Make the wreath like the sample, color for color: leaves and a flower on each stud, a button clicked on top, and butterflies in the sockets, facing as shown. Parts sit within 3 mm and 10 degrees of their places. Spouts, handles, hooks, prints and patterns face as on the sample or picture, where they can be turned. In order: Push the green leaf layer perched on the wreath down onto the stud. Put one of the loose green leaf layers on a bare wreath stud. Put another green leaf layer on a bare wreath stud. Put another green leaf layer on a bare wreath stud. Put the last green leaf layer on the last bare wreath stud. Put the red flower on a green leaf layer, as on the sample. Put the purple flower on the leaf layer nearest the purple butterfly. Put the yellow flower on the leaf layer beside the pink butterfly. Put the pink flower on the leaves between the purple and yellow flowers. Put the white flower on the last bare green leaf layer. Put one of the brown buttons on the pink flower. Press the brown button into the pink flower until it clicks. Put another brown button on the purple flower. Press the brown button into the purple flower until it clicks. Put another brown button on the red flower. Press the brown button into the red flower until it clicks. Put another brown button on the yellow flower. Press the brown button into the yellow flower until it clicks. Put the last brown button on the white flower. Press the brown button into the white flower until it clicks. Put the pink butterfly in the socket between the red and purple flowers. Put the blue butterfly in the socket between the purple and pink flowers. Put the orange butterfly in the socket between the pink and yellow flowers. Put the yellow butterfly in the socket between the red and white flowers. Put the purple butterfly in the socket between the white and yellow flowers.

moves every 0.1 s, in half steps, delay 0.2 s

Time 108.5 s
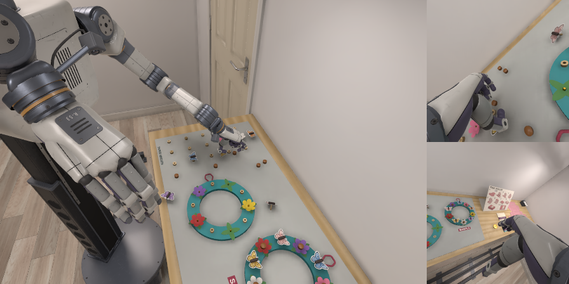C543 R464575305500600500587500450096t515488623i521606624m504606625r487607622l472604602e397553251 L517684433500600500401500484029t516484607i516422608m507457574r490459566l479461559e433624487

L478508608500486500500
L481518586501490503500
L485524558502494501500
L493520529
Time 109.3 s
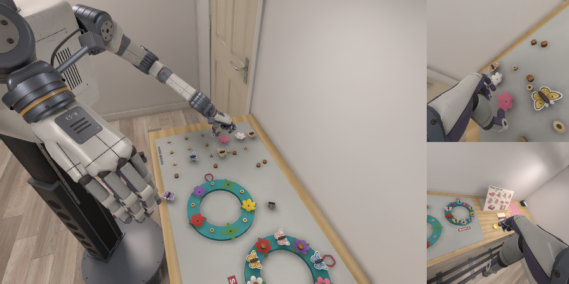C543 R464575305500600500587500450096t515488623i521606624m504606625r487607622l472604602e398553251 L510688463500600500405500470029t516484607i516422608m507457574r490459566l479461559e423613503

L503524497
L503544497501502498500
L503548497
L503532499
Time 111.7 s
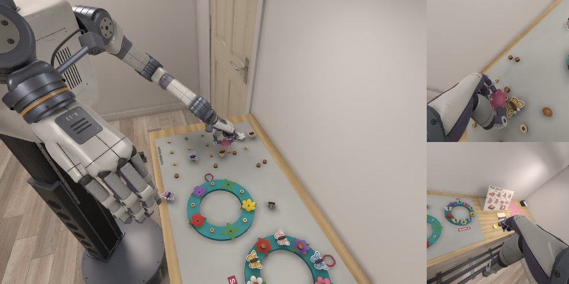C543 R464575305500600500587500450096t515488623i521606624m504606625r487607622l472604602e398552251 L512684441500600500401500485021t516479607i516427608m507457571r491459563l479461556e428619496

L502500383500530500500e539526445
L502500383498528499500
L501504385498524499500
L503508392500522500500
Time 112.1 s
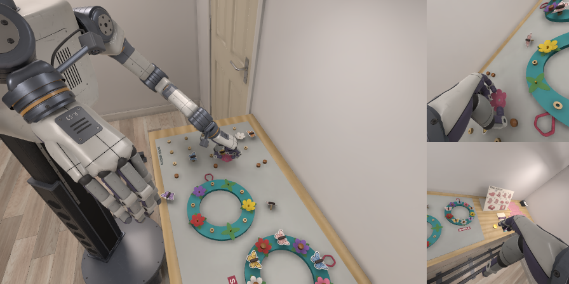C543 R464575305500600500587500450096t515488623i521606624m504606625r487607622l472604602e398553251 L512684417500600501400500505021t516479607i516427608m507457571r491459563l479461556e434625485

L502518415500514500500
L502524442500508500500
L499518470
L499506491498502499500
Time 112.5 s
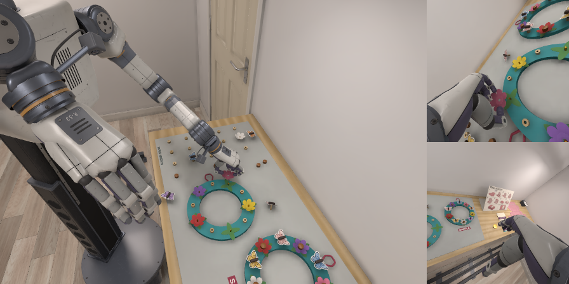C543 R464575304500600500587500450096t515488623i521606624m504606625r487607622l472604602e398553251 L513686398500600500402500518021t516479607i516427608m507457571r491459563l479461556e440630471

hold
hold
hold
L502520501
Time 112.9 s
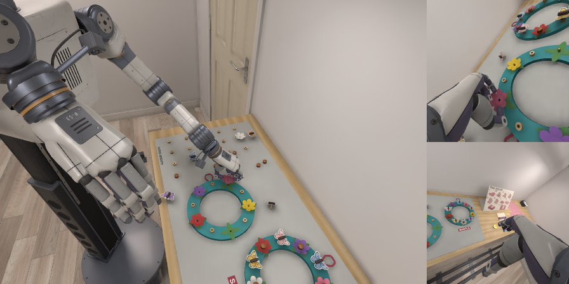C543 R464575305500600500587500450096t515488623i521606624m504606625r487607622l472604602e398553251 L513688396500600500402500519021t516479607i516427608m507457571r491459563l479461556e440632468

L504536501
L502540501
L502528501
L500516500
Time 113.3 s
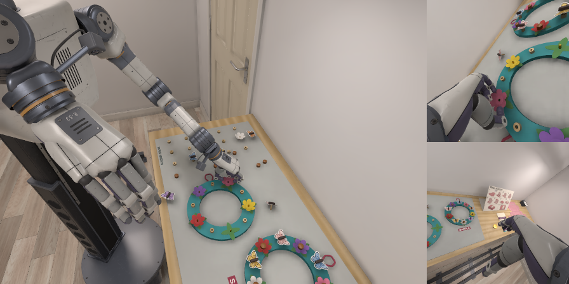C543 R464575305500600500587500450096t515488623i521606624m504606625r487607622l472604602e398553251 L513692396500600500402500519021t516479607i516427608m507457571r491459563l479461556e440632468

L500506500
hold
hold
L500498500
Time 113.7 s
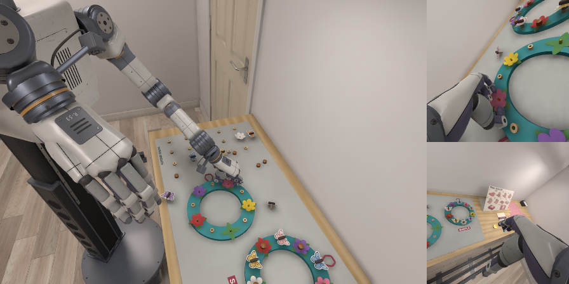C543 R464575305500600500587500450096t515488623i521606624m504606625r487607622l472604602e398553251 L513695396500600500402500519021t516479607i516427608m507457571r491459563l479461556e439633466

Lt500501500i500499500m500500501r500500501l500500502
L500496500t499504500i499496499m500500503r500500502
L500494500t498505501i499495500
L500476500t500505500r499500502l500500502e510492507
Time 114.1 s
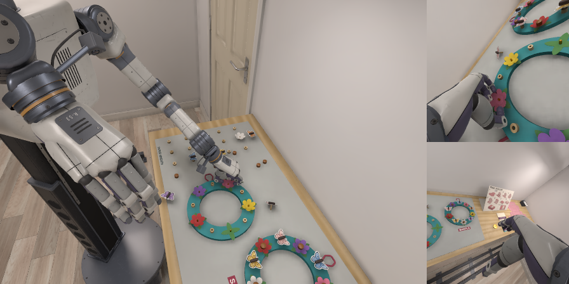C543 R464575305500600500587500450096t515488623i521606624m504606625r487607622l472604602e398553251 L513695396500600500402500519022t516479607i516427608m507457571r491459563l479461557e439633466

L501458504i500498500
L507450523500502500500t501501500
L512458548500506500500r500500501
L520472576500512500500
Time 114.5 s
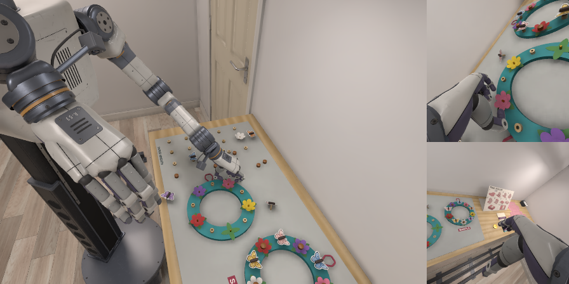C543 R464575305500600500587500450096t515488623i521606624m504606625r487607622l472604602e398553251 L513689396500600500402500519029t516484607i516422608m507457574r490460565l478461559e440631468

L523486598499518502500
L526494607499522502500
L528498610500526500500
L526500607500528500500
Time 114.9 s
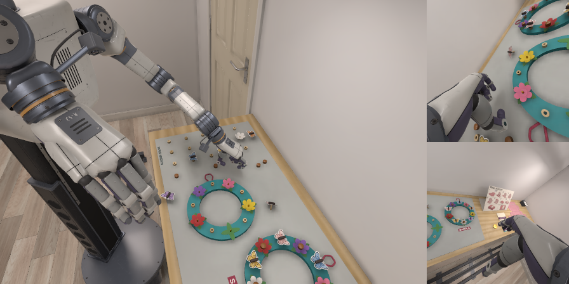C543 R464575305500600500587500450096t515488623i521606624m504606625r487607622l472604602e397553251 L517684412500600500404500528029t516484607i516422607m507457574r490460566l478461560e441625481

L526500607500528500500
L528500610500528500500
L528500610500530500500
L528500610499528502500
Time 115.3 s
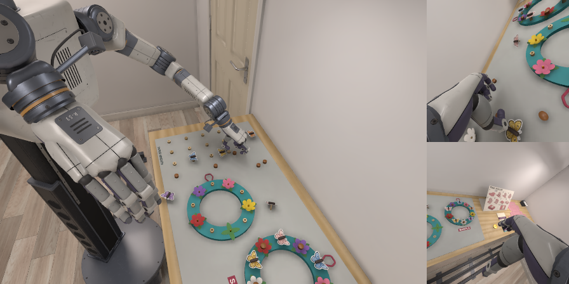C543 R464575305500600500587500450096t515488623i521606624m504606625r487607622l472604602e397553251 L522684433500600500411500546029t516484607i516422607m507457574r490460566l478461560e443611496

L528500610500526500500
L527502605500522500500
L525508598498520499500
L520516574498514499500
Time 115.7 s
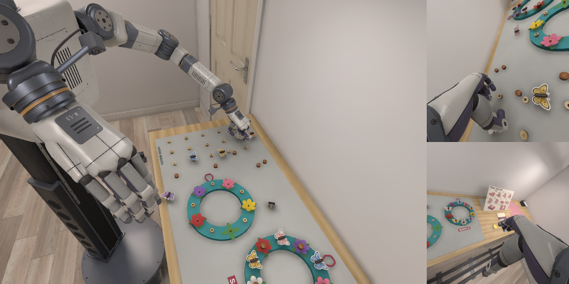C543 R464575305500600500587500450096t515488623i521606624m504606625r487607622l472604602e397553251 L528684455500600501421500561029t516484607i516422607m507457574r490460566l478461560e446597504

L512524548
L503518522500504500500
L501508509
hold
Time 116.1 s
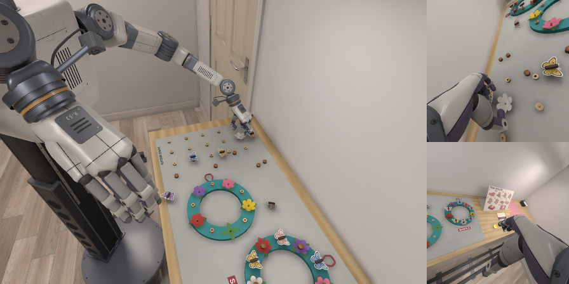C543 R464575305500600500587500450096t515488623i521606624m504606625r487607622l472604602e397553251 L531688469500600500426500567029t516484607i516422607m507457574r490460566l478461560e446598504

hold
hold
L503524497
L506544496502502501500
L504548495
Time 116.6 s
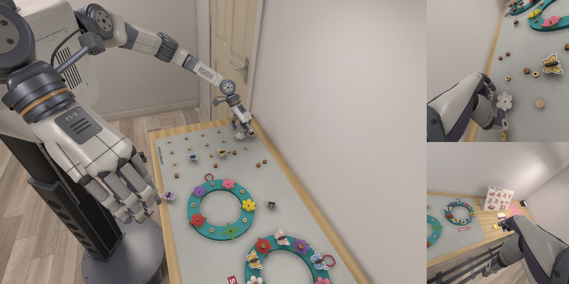C543 R464575305500600500587500450096t515488623i521606624m504606625r487607622l472604602e398553251 L531688469500600500426500568029t516484607i516422607m507457574r490460566l478461560e446599503

L503530499
L500516500
hold
hold
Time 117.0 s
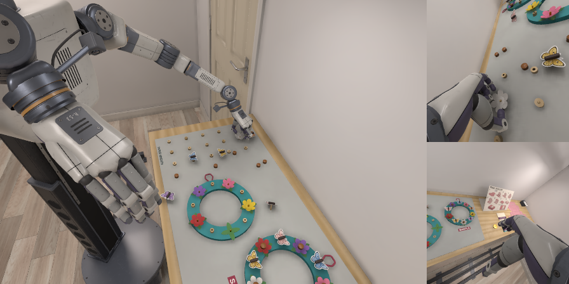C543 R464575305500600500587500450096t515488623i521606624m504606625r487607622l472604602e398553251 L532696469500600500427499568029t516484607i516422607m507457574r490460566l478461560e448605498

hold
hold
Lt500496499i500505500
hold
Lt501494499
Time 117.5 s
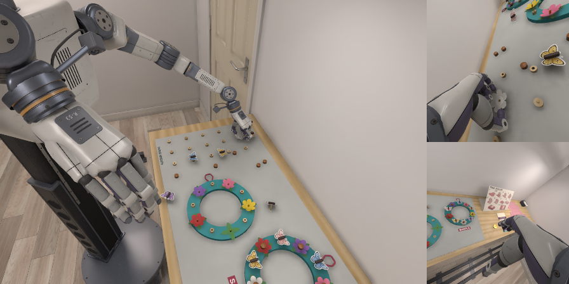C543 R464575305500600500587500450096t515488623i521606624m504606625r487607622l472604602e398553251 L532696469500600501427499568029t516484607i516422607m507457574r490460566l478461560e448606498

Lt500499500i500501500
Lt500499500m500500499r500500498l501500498
Lm500500498
L500490500i500501500m500500497r500500497
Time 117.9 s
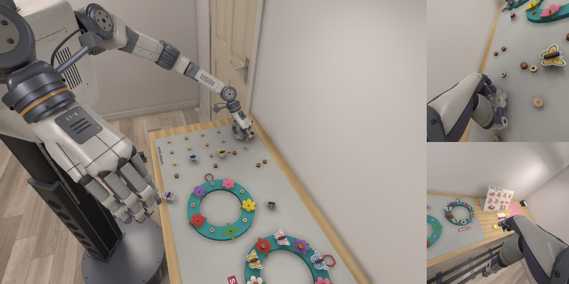C543 R464575305500600500587500450096t515488623i521606624m504606625r487607622l472604602e398553251 L532696469500600501427499568023t516480606i516427607m507457574r490460566l478461560e448606498

L500468500t500499500l500500498
L499450491t500498500i500502500
L495444469498502499500
L490452440498504499500e507464519
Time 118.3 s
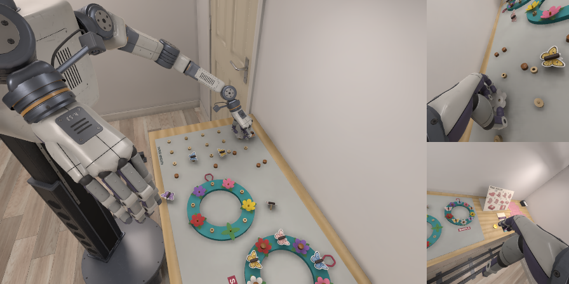C543 R464575305500600500587500450096t515488623i521606624m504606625r487607622l472604602e398553251 L532694469500600501427499568022t516479606i517427607m507457571r490460563l479461557e447604499

L485468411500508500500
L482484393500510500500
L481494383499512502500
L482498385499512502500
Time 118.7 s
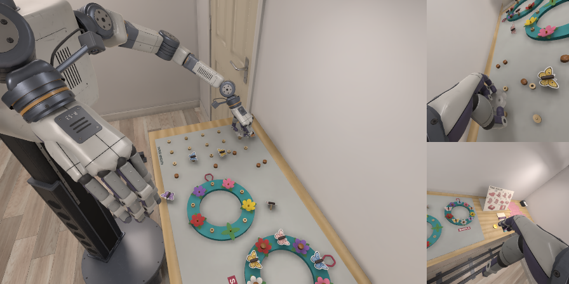C543 R463574305500600500587500450096t515488623i521606624m504606625r487607622l472604602e397552251 L530685459500600500429500570022t516479607i517428608m507457571r490460563l479461556e448597503

L482500385500514500500
L480502386500516500500
L480500384500516500500
L480500384500516500500
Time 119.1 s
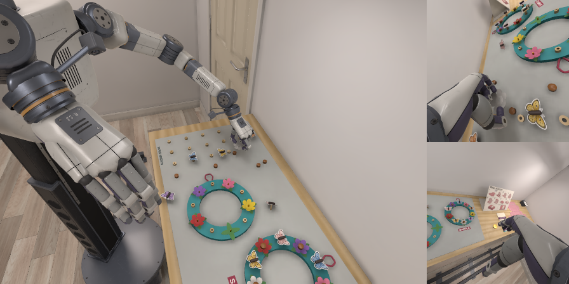C543 R464575305500600500587500450096t515488623i521606624m504606625r487607622l472604602e398552251 L527684436500600501435499576022t516479607i517428608m507457571r490460563l479461556e452601498

L482498385500516500500
L480498384498516499500
L480500384498516499500
L480502384500516500500e528526431
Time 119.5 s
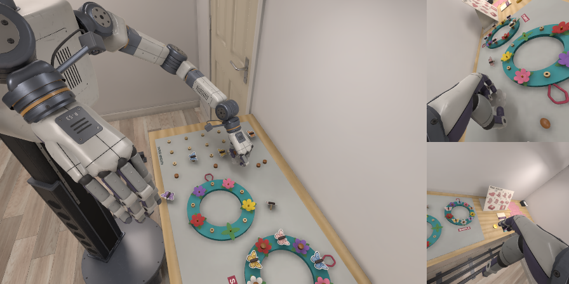C543 R464575305500600500587500450096t515488623i521606624m504606625r487607622l472604602e398552251 L523684413500600501444499583022t516479607i517428608m507457571r490460563l479461556e457607488

L482500385500516500500e530522428
L482500387500514500500
L480500384500514500500
L480498384500514500500
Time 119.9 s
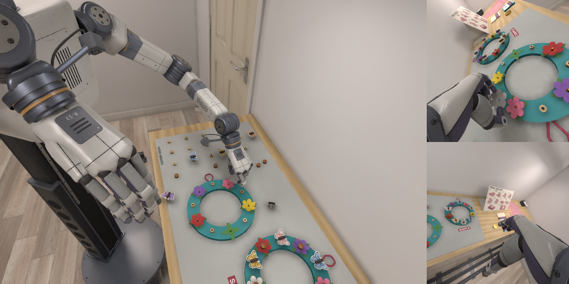C543 R464575305500600500587500450096t515488623i521606624m504606625r487607622l472604602e398553251 L520684393500600500452500588022t516479607i517428608m507457571r490460563l479461556e462613475

L480498384500514500500
L481502389500512500500
L483506389500510500500
L484514405500508500500
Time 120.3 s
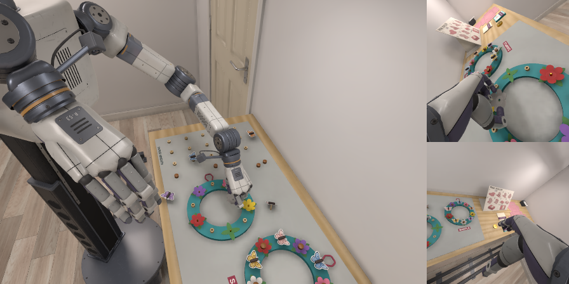C543 R464575305500600500587500450096t515488623i521606624m504606625r487607622l472604602e398552251 L516684368500600500462499592022t516479607i517428608m507457571r490460563l479461556e466617458

L489520431
L493522462
L497512484
hold
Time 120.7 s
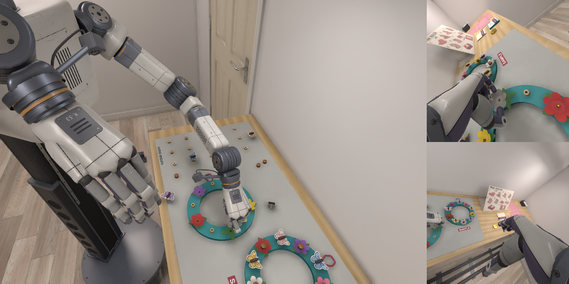C543 R464575304500600500587500450096t515488623i521606624m504606625r487607622l472604602e398552251 L513686349499600501467499594022t516479607i517428608m507457571r490460563l479461556e467618441

hold
hold
L504520499
L507538498
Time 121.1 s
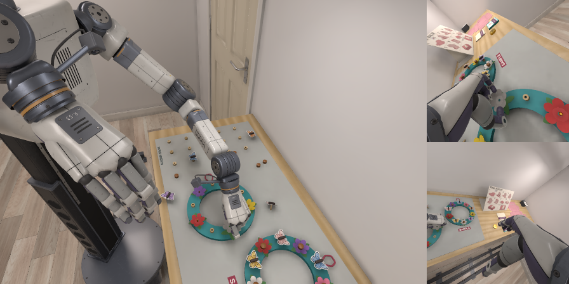C543 R464575305500600500587500450096t515488623i521606624m504606625r487607622l472604602e398553251 L512688347500600501467499594022t516479607i517428608m507457571r490460563l479461556e467619439

L505540497
L503528499
L500516500
hold
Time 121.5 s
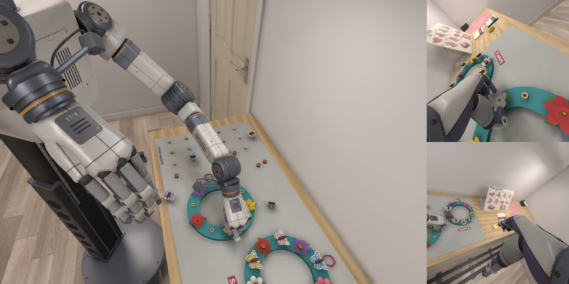C543 R464575305500600500587500450096t515488623i521606624m504606625r487607622l472604602e398553251 L513693347499600501467499594022t516479607i517428608m507457571r490460563l479461556e466620436

L500500500
hold
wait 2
L500498500t500501500i500499500m500500501r500500501l500500501
L500496500t500504500i500496499m500500503r500500502l500500502
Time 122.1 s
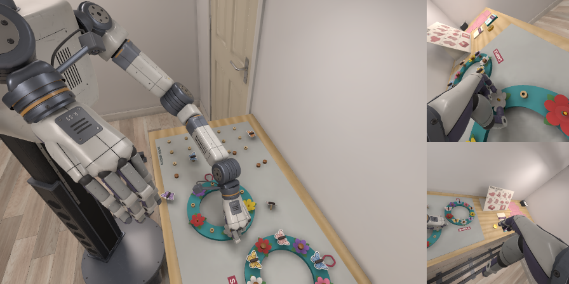C543 R464575305500600500587500450096t515488623i521606624m504606625r487607622l472604602e398553251 L513695347499600501467499594022t516479607i517427608m507457571r490460563l479461556e465620435

L500492500t499505501i500495500m499500504
L500476500t500504500r500500502l501500502
L502458501m500500501r500500502
L500442500i499499500e519484527
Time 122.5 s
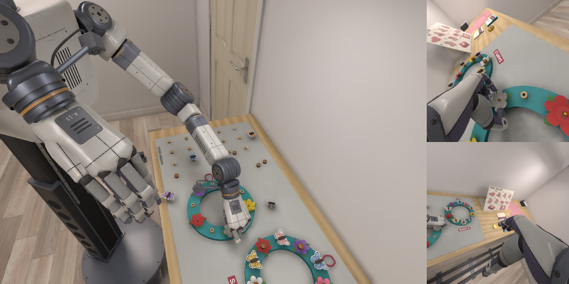C543 R464575305500600500587500450096t515488623i521606624m504606625r487607622l472604602e398553251 L513694347500600500467499594027t516483607i516424608m506457574r490460565l478461558e466620435

L500440500500502500500
L500446500
L500460500
L500478500500500500500
